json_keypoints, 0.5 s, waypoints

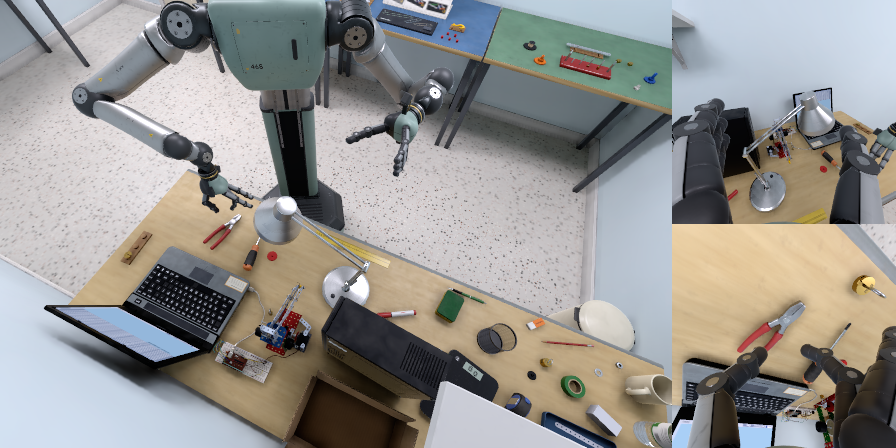R 369 -248 102, 26 6 -96, -8 100 4, 38, tips 0 -29 145, 23 103 129, 0 27 147, -23 101 131. L 482 246 494, 67 -73 -7, -74 -66 -13, 126, tips 0 76 145, 23 -74 147, 0 -74 147, -23 -74 147. Base. Camera 997 87 1073, -48 7 -88, 9 100 3
{"right": {"points": [337.5, -254.3, 218.0, 371.2, -276.4, 101.3, 366.5, -218.6, 103.4], "thumb": [0.0, -28.6, 145.1], "index": [23.0, 102.7, 128.9], "middle": [0.0, 27.2, 146.8], "ring": [-23.0, 100.9, 130.7]}, "left": {"points": [401.4, 334.3, 502.6, 428.6, 197.7, 484.3, 536.2, 294.5, 503.9], "thumb": [0.0, 75.8, 144.9], "index": [23.0, -74.1, 146.5], "middle": [0.0, -74.1, 146.5], "ring": [-23.0, -74.1, 146.5]}, "base": [0.0, 0.0, 0.000]}

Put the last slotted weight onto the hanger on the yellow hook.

{"right": {"points": [400.9, -387.9, 222.7, 414.6, -431.5, 108.0, 441.6, -379.9, 106.4], "thumb": [0.0, -28.7, 145.1], "index": [23.0, 102.8, 128.6], "middle": [0.0, 27.2, 146.7], "ring": [-23.0, 102.8, 128.9]}}
